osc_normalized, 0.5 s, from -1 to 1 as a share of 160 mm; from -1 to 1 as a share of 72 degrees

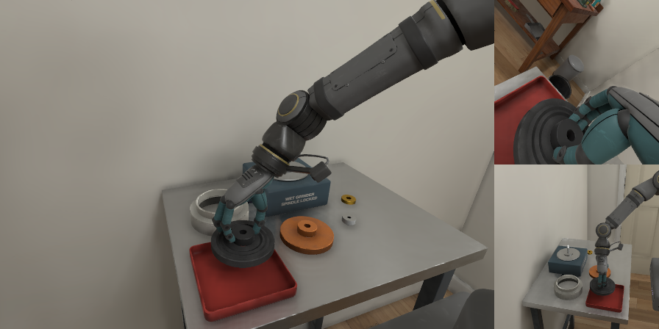R 386 138 77, 0 0 -100, -5 100 0, 33, tips 13 15 104, 17 60 105, 3 60 105. Base. Camera 25 270 374, 85 -33 -41, -35 -94 2

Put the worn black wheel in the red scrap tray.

[-0.033, 0.030, -0.026, -0.004, -0.002, 0.009, 0.56, 0.000, 0.000, 0.000, 0.000, 0.000, 0.000, 0.000, 0.000, 0.000, 0.000, 0.000, 0.000]
